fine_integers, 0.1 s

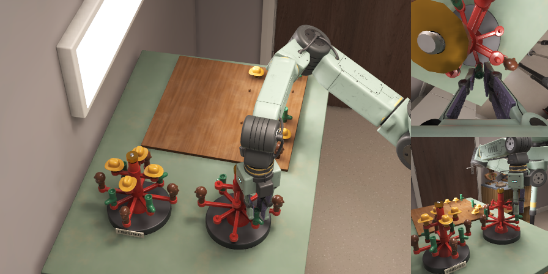R 554 283 116, -1 0 -100, -77 -64 1, 17. Base. Camera 300 1208 1320, 26 -65 -71, -93 -36 -2
55438,28256,11558,28420,-13263,-75,1740,0,0,0

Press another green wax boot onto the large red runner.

55424,28268,11853,28422,-13264,-71,3461,-2,-9,-1
